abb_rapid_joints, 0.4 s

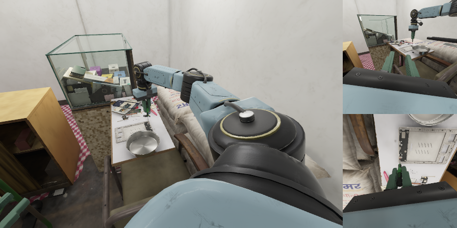R joints 68 63 -64 51 -101 88 -166, 463 -617 811, 1 1 -100, 47 88 1, 12. L joints 17 1 -21 99 -99 56 104, 458 -69 873, 27 -96 0, -93 -26 -26, 30. Torso joints 185. Camera 59 -80 1235, 36 -74 -57, -90 -44 0
T_ROB_R: MoveAbsJ [67.8,63.3,-63.6,50.8,-101.1,88.4,-166.3], vmax, fine, tool0;
T_ROB_R: g_MoveTo 12.0;
T_ROB_L: MoveAbsJ [16.5,1.5,-20.6,98.5,-99.5,55.6,103.9], vmax, fine, tool0;
T_ROB_L: g_MoveTo 30.4;
Set_torso [185.1];

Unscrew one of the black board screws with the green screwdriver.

T_ROB_R: MoveAbsJ [67.6,63.0,-62.7,50.7,-101.7,89.0,-137.7], vmax, fine, tool0;
T_ROB_R: g_MoveTo 0.4;
